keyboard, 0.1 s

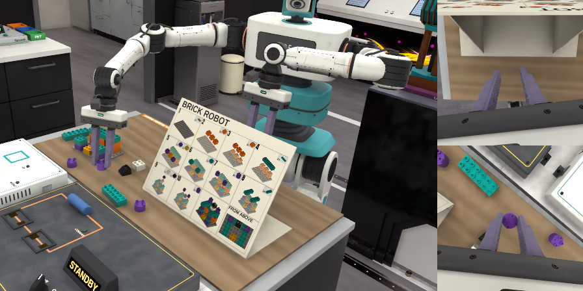R -315 678 1214, -6 98 -20, -97 -1 25, 31. L 144 561 1167, -12 98 -17, -81 0 59, 41. Base. Camera 748, 3 44 90, 100 -6 0

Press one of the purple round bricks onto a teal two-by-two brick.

R> a11 r5 w18 e5 x15
